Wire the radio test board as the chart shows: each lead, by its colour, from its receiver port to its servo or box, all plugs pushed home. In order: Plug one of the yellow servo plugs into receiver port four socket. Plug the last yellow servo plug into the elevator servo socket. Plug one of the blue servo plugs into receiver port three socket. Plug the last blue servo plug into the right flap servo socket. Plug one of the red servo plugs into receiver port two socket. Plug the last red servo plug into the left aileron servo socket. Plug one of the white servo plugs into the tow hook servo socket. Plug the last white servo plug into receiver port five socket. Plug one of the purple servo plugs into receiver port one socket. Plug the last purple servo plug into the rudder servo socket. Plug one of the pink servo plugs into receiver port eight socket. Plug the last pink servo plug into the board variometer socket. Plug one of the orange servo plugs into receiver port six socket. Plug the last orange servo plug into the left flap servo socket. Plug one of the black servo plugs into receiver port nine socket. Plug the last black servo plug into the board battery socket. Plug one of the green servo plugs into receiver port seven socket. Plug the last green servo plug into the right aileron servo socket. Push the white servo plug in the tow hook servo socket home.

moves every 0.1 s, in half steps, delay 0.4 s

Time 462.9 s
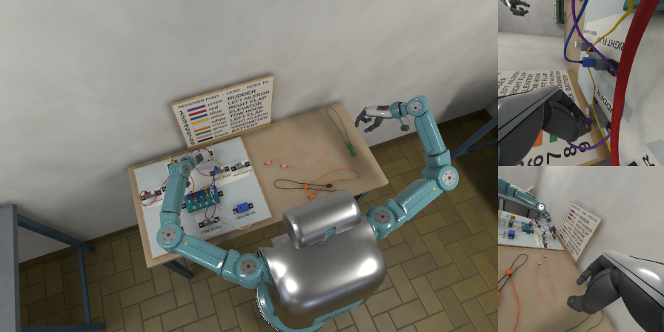C564 R618778428472595486415482550015t515525625i515568626m507543574e678771368 L442823424477571566408506461000t516461623i516442625m507455563e432783315

L502518501495486504500
L503518502492484514500
L504518500489482517500
L503518499489484517500
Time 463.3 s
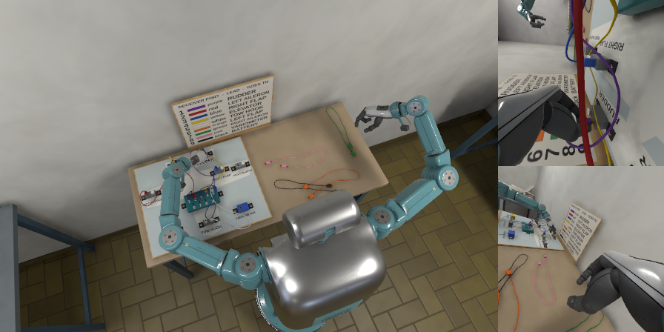C564 R618778428472595486415482550015t515525625i515568626m507543574e678771368 L442824424486571569408517464000t516461623i516442625m507455563e433787315

L498518499494494506500e500484504
L497516498498506496500
L497514498499518497500
L497510501496524502500
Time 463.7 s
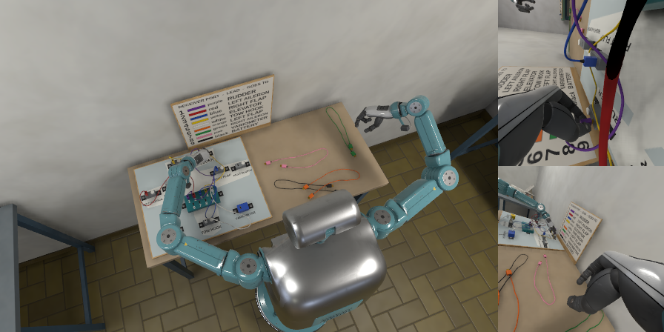C564 R618778428472595487415482550015t515525625i515568626m507543574e678771368 L443824425470571563412505452000t515461623i516442625m507455563e432780314

L499506502495520504500
L500506500497516505500
L500506500
hold
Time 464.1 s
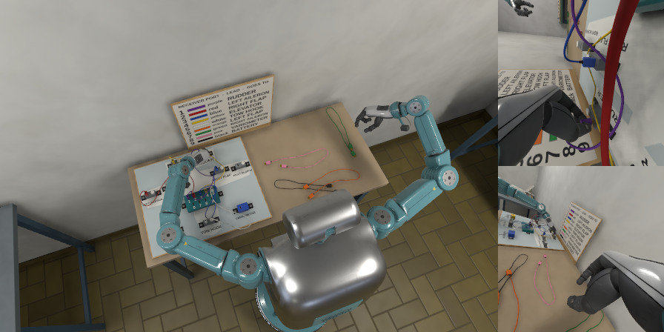C564 R618778428472595486415482550015t515525625i515568626m507543574e678771368 L443824424477572566408506462000t516461623i516443625m507455563e432782315

hold
L500508500500494496500t504470485i507532482
L500512500504486493500t505465481i508537478
L498514499505484492500
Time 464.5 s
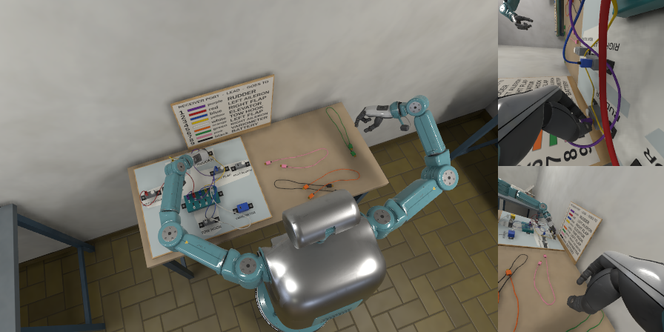C564 R618778428472595486415482550015t515525625i515568626m507543574e678771368 L443823425480572567405503468000t517461624i516443625m507455563e433783317

L498514499504484493500i508537477
L500516500500484500500
L501516498495486508500
L501518498492486514500e499464506
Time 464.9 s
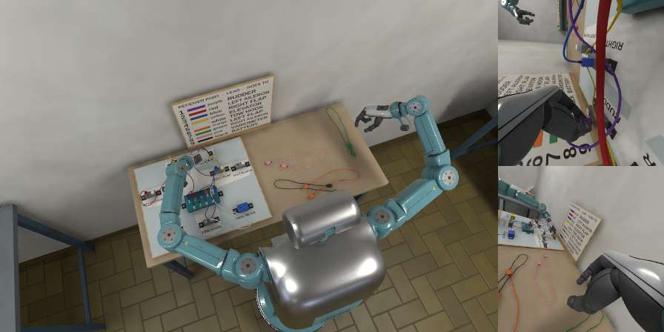C564 R618778428472595487415482550015t515525625i515568626m507543574e678771368 L442824425478571567408508461000t516461623i516443625m507455563e432783315

L498520499490488515500
L496522495492502514500
L493526493493516507500
L488526493495522497500
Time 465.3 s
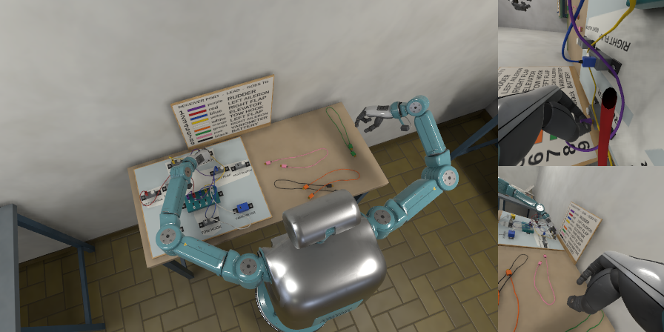C564 R618778428472595486415482550015t515525625i515568626m507543574e678771368 L443824425468570564413504451000t515461623i516443625m507455563e431779314

L487526494500520486500t505464480i508537478
L488526497503516480500
L488526497504514482500
L491528499502504485500
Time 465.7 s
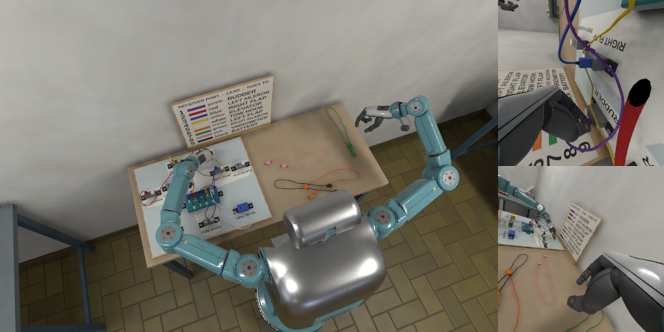C564 R619778428472595487415482550015t515525625i515568626m507543574e678771368 L443824424470570565409499458000t515461623i516443625m507455563e432779315

L493528500499492490500
L496528500493484503500
L497526501490480515500
L497524501487480520500e495456504
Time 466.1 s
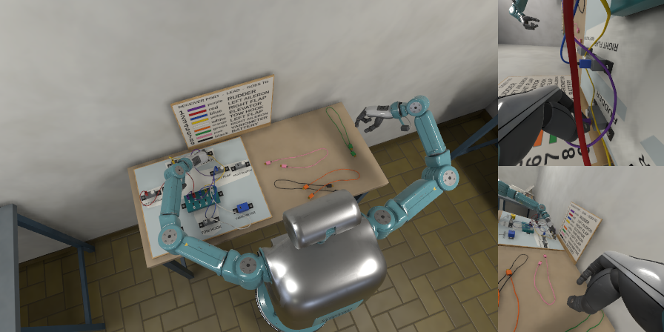C564 R619778428472595487415482550015t515525625i515568626m507543574e678771368 L442824424484569570406512467000t514459623i516442626m507455563e432785315

L496520500489482517500e497454508
L494520499495494504500
L490520496500506493500
L492514497499516497500
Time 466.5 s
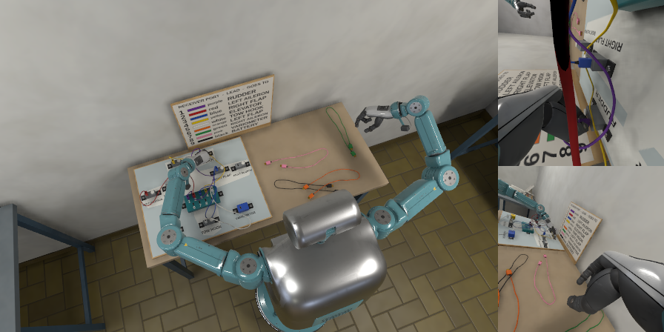C564 R619778428472595487415482550015t515525625i515568626m507543574e678771368 L443825424474570566411508456000t512458622i516441626m507455563e432783313

L496508500496520507500
L497504501494522510500
L497502501495522508500
L499502502497514505500
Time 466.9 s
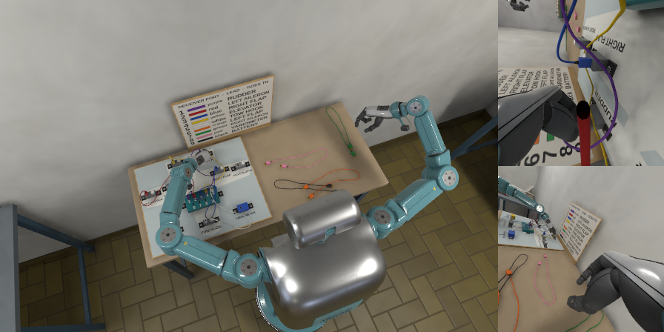C564 R618778428472595487415482550015t515525625i515568626m507543574e678771368 L443825424473570566410506457000t512459623i516441626m507455563e431781314

hold
hold
L498502499t503473487i506530485
L497502501t501490496i502511496
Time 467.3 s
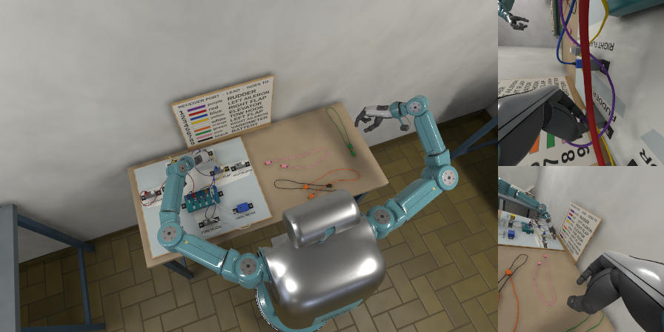C564 R618778428472595486415482550015t515525625i515568626m507543574e678771368 L443825424479571568405501469000t514459623i516442626m507455563e433782316

L497502501t500501500i500499500
L497502501497500501500t500501500i500499500
L497500501490500496500t500502500i500499500
L498498503484498495500t500503500i500499499
L500498504481498493500t500507500i499496499m500500502
L500498504481498493500t500510501i499493499m500501505
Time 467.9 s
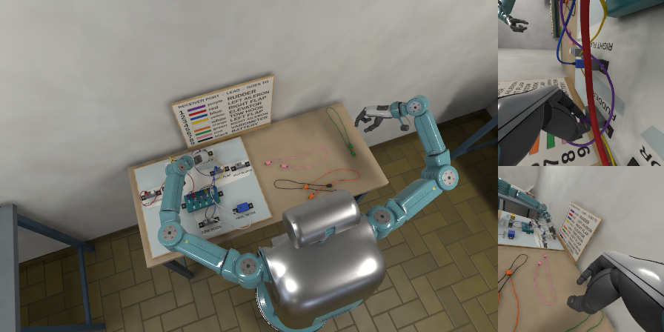C564 R618778428472595486415482550015t515525625i515568626m507543574e678771368 L442825424479571567405500470000t514460623i515439626m507455563e433781317

L501498503481498493500t501509501m500501504
L501496503478498493500i500494500m500501507
L501490506478500493500i500495500
L501480506481500493500m500500505
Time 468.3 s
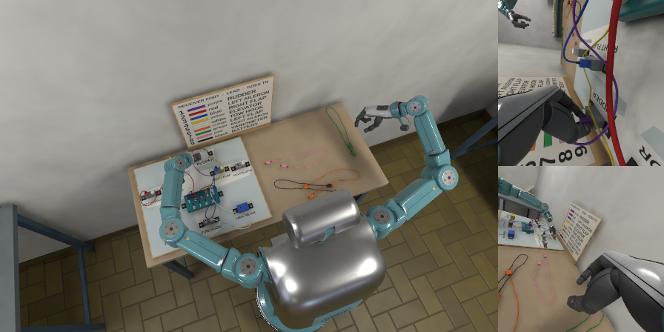C564 R618778428472595486415482550015t515525625i515568626m507543574e678771368 L442825424481579558405500469004t514465623i515437625m507455564e435779322

L501474506481498493500i500501500
L500474504481496493500i500503500m499500502
L500486504485484493500i500504500e514480518
L501496503493472493500e490486489
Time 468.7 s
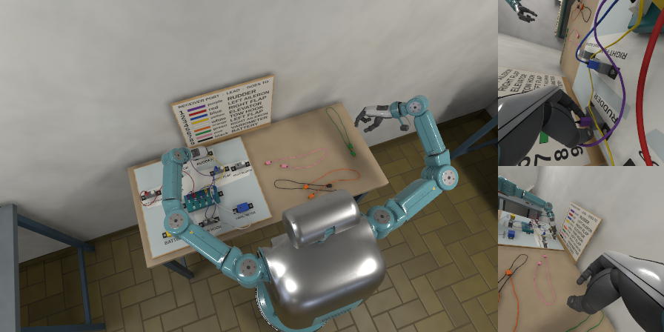C564 R618778428472595486415482550015t515525625i515568626m507543574e678771368 L442824425485588545405500468013t515472624i515430625m507457571e440777330

L500500500496466491500
L500500500496466491500
L499500502496466491500
L501500503496466491500
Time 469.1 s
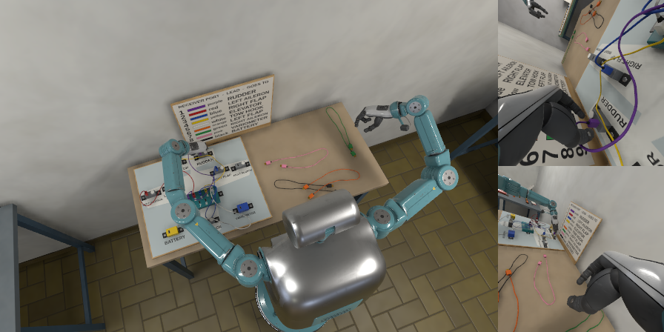C564 R618778428472595486415482550015t515525625i515568626m507543574e678771368 L443820425487593533408501460013t515472624i515433625m506457573e443773334

L501498503496466491500
L499498502497464493500
L499500502495464492500
L500500500496466491500e495478490
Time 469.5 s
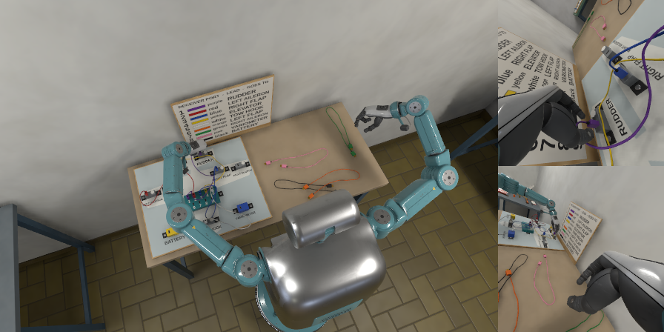C564 R618778428472595486415482550015t515525625i515568626m507543574e678771368 L442820425486595527421506438012t515472624i515433625m506457573e439772329

L499500502496466491500
L499500502496466491500
L501500503496466491500
L499500502495466492500
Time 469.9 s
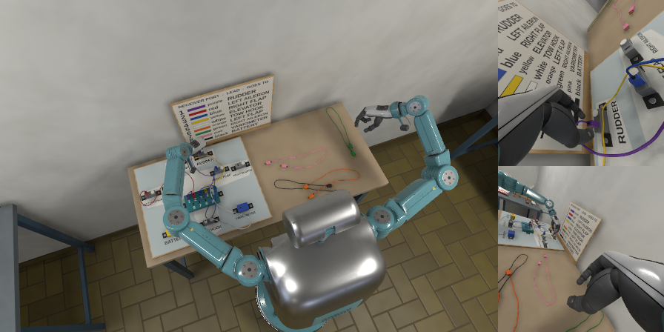C564 R618778428472595486415482550015t515525625i515568626m507543574e678771368 L442820425485597520441507420012t515472624i515433625m506457573e438768327

L500500500495466492500
L500500500496464491500
L499500502496464491500
L499498502496466491500e509476508
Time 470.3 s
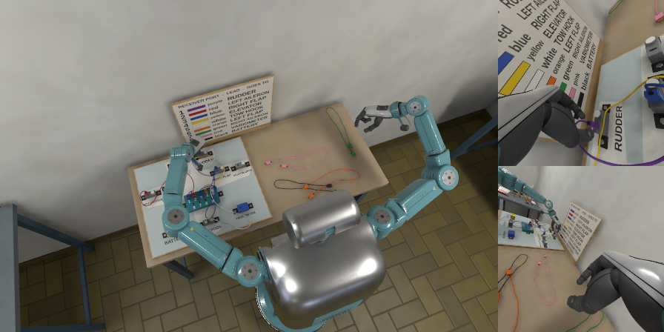C564 R618778428472595486415482550015t515525625i515568626m507543574e678771368 L442820425487598514463508407012t515472624i515433625m506457573e438764326

L499500502495466492500
L499500502495464492500
L499500502496464491500
L499500502496466491500
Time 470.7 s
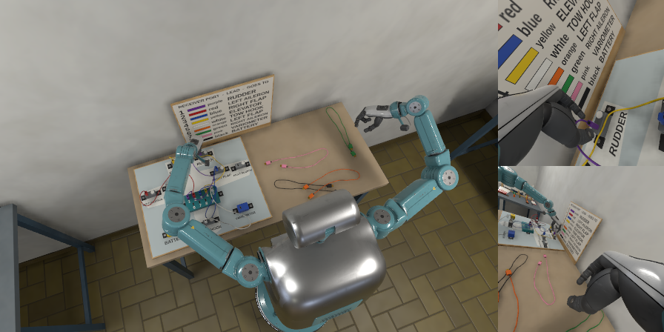C564 R618778428472595486415482550015t515525625i515568626m507543574e678771368 L442820425490599508486507401012t515472624i515433625m506457573e439761327

L497500501495466492500
L500500500495468492500
L500500500499480494500
hold
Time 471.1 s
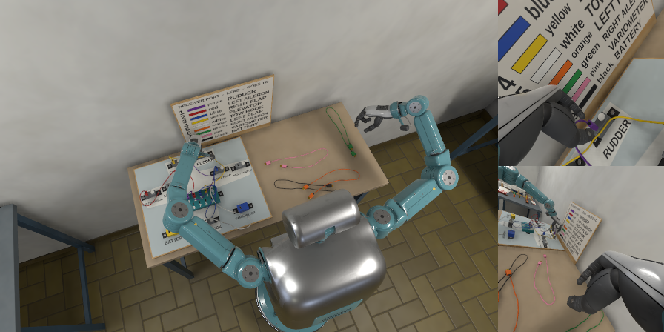C564 R618778428472595486415482550015t515525625i515568626m507543574e678771368 L442820425496600503515503401012t515472624i515433625m506457573e442757330

hold
L502502501t500499500i500501500
L503502502t500493500i500507500
Lt500498500i500504500
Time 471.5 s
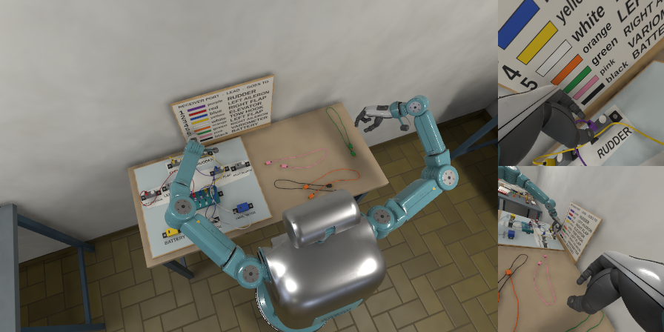C564 R618778428472595486415482550015t515525625i515568626m507543574e678771368 L442820425500600500533500405012t515472624i515433625m506457573e443756331

Lt501485496i502515496m500500499
Lt500499500i500502500m500500501
L500502500t500499501i500502501
L500504500t499503502
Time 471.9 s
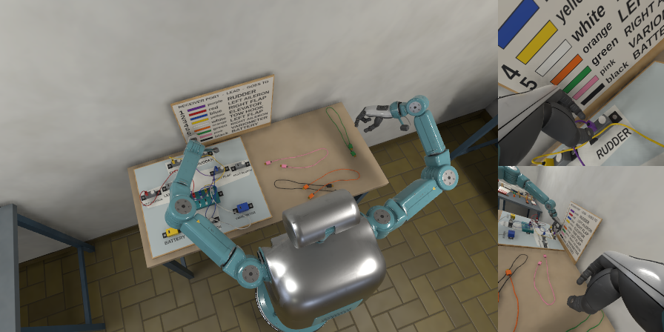C564 R618778428472595486415482550015t515525625i515568626m507543574e678771368 L443820426500600500533500406006t515468624i515437625m506457573e443756331

L500506500t500500501i500501501
L500506500t502483495i503517494m500500498
L499506497t502478492i504521491m500500497
L499508497496500500500t501487496i502513495
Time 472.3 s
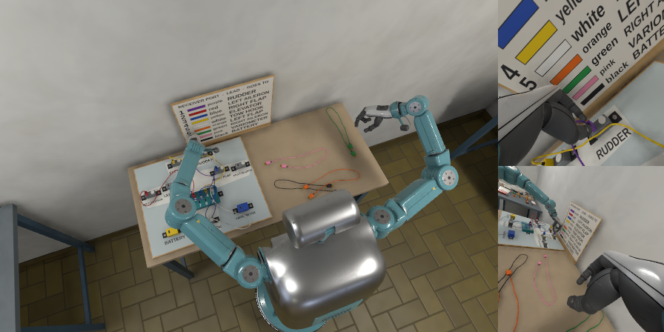C564 R618778428472595486415482550015t515525625i515568626m507543574e678771368 L443820426500600500533500405002t515466624i516441625m506457574e443756331

L499512497t500492497i500509497m500500497
L500514496500500500500t499494498i499507497m500500497
L500516493503500502500t500495499i500506498m500500497
L499518494500498500500t501497499i501505498m500500497e493514496
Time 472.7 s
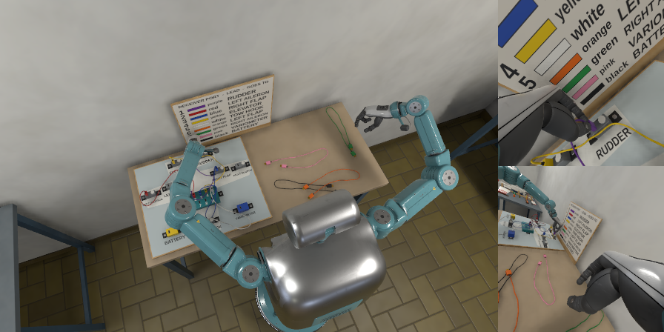C564 R618778428472595486415482550015t515525625i515568626m507543574e678771368 L442820426500600500533500406000t517460623i519446625m506457572e443756332

L498522499492500497500t501499500i501504499m500500497e500522507
L498522499494500499500i500503499e500518507
L500522496t500501500i500502500m500499499e498508499
L500518496500500500500i500501500m500499501
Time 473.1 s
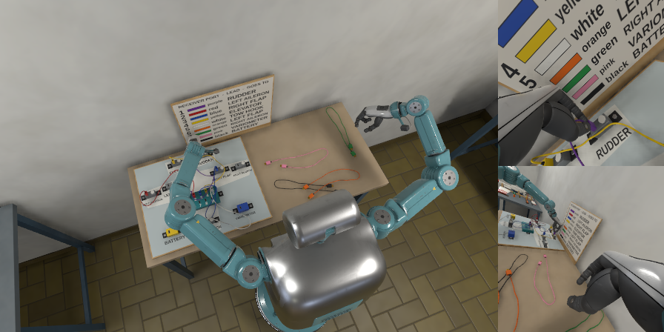C564 R618778428472595486415482550015t515525625i515568626m507543574e678771368 L442821425499600502533502406000t515460623i516445625m506457569e442757331

L499514497m500500502
L498508499t500501501i500499500
L498504499m500501502
Lm500500502
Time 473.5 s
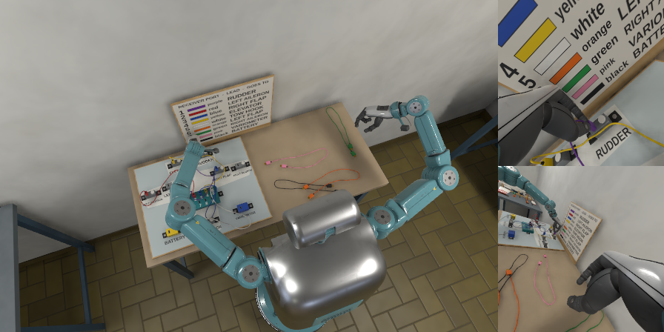C564 R618778428472595487415482550015t515525625i515568626m507543574e678770368 L442821426500600501533501406000t515461623i516446625m506456567e442758331

Lm500500502
Lt500501500m500500502
hold
R496498500499502502500
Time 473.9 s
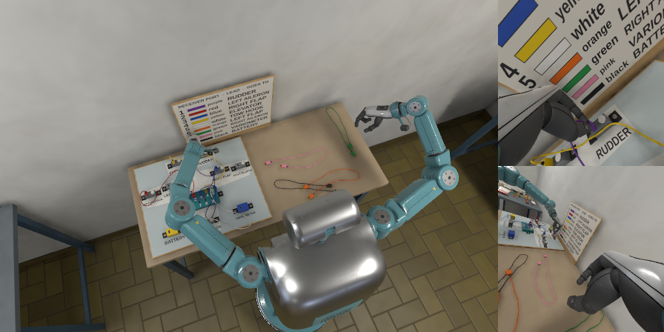C564 R618778428472595486415482550015t515525625i515568626m507543574e678771368 L442821426500600501533501406000t515462624i516445625m506457570e442758331

R475492499491510506500 L500502500t500504501i499497501m500500501
R451488500483518513500 L501498498t500508501i499492501m500500502
R427504497479522515500 L498494499t500511500i499488500m500500502
R413524495478522517500 L498490499t500509500m500500502
R410540493479520515500 L500480500t500506500
R410546493480518513500 L500468500m500500501
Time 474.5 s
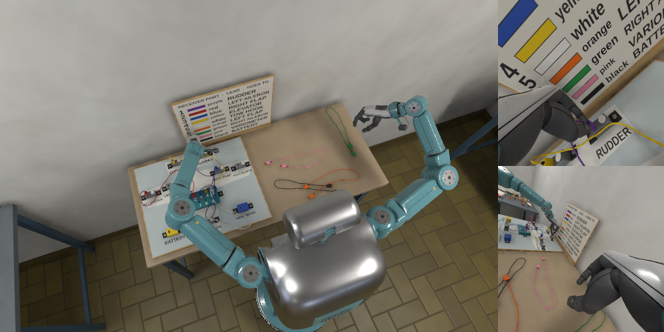C564 R613777428466593483420481557015t515525625i515568626m507543574e677771369 L442820425500600500533500406000t515465624i516442625m506457572e442758331

R412550494482518514500 L499450497
R413552493484518514500 L498436492
R415556492485518512500 L498426477501508498500
R415556492484518511500 L497420460503516495500e478472449
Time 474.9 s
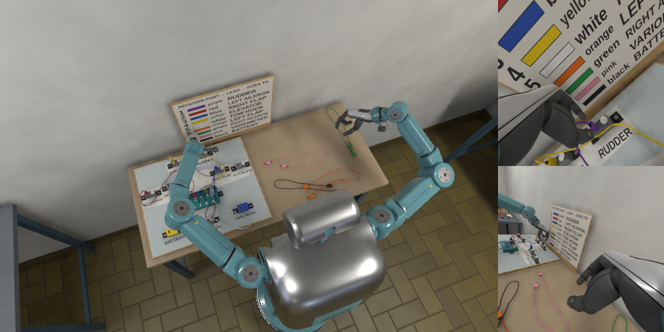C564 R596782427455586475430483569015t515525625i515568626m507543574e676773370 L442817425500600500533500406014t515473624i515433625m506457574e442757331

R415558492483516513500e474520526 L490428440505524492500e466480429
R417560493485516512500 L489440427506528487500
R420560492485516512500 L489454420506530487500
R420564492484516511500 L488466417507532488500
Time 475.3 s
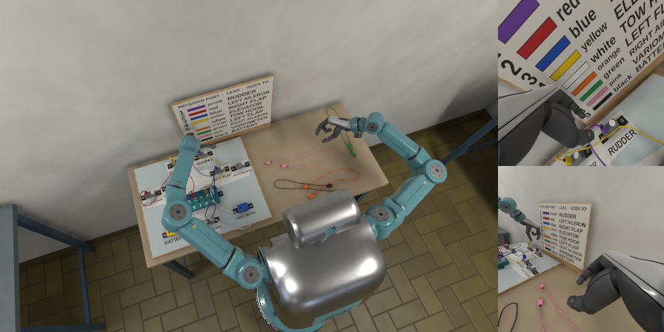C564 R574795425442577472443487581015t515525625i515568626m507543574e671778376 L442801421501600502528501404015t515474625i515433625m506457574e439751324

R422568494485516509500 L489474415507532488500
R423568492486516510500 L488478413507532485500
R430570492486516510500 L486482409506532487500
R439568492488514509500 L485482406507530488500
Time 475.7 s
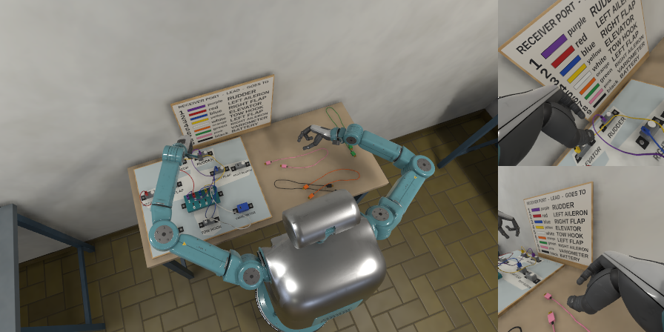C564 R556808424433568470453493588015t515525625i515568626m507543574e664784382 L439790404510599506506505400015t515474625i515433625m506457574e431753306

R453562492491510506500 L488480405506530487500
R466550493495506504500 L488478405505528489500
R483530497 L487472407505526489500
R494510501500502500500 L489468415504522490500
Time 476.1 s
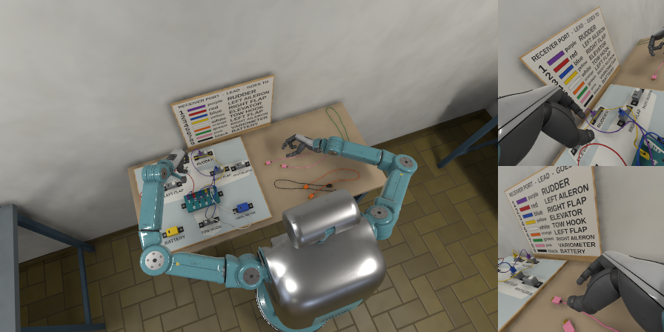C564 R540822422425559471463499593015t515525625i515568626m507543574e653795387 L437785385521598508484511402015t515474625i515433625m506457574e427760289

L492478448
R502500501 L497494482498504499500
L498502499498502499500
hold
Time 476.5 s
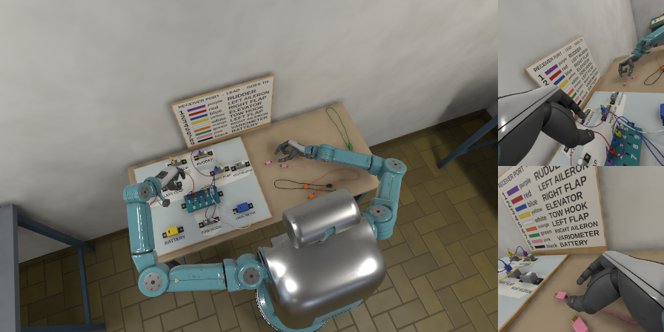C564 R535829421423557472466500594015t515525625i515568626m507543574e649801387 L434779365529595508467518407015t515474625i515433625m506457574e426764277

hold
L500500500
hold
hold
